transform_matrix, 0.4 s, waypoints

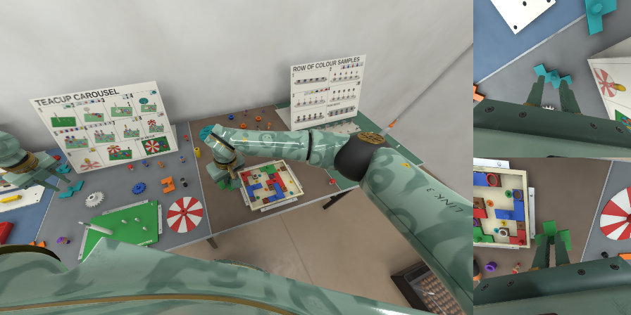R 393 96 83, 1 -1 -100, -72 69 -2, 11. L 277 710 52, -2 0 -100, 97 -25 -2, 28. Base. Camera 132 15 583, 59 11 -80, 19 -98 0
right matrix: -0.693 -0.721 0.014 0.393 -0.721 0.693 -0.008 0.096 -0.004 -0.016 -1.000 0.083; gripper: 0.011
left matrix: 0.245 0.969 -0.019 0.277 0.969 -0.245 0.000 0.710 -0.005 -0.019 -1.000 0.052; gripper: 0.028
base: 0.000 0.000 0.000

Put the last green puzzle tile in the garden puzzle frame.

right matrix: -0.039 -0.999 0.005 0.387 -0.999 0.039 -0.015 0.025 0.015 -0.006 -1.000 0.087; gripper: 0.000
left matrix: 0.246 0.969 -0.019 0.277 0.969 -0.246 0.001 0.710 -0.004 -0.019 -1.000 0.053
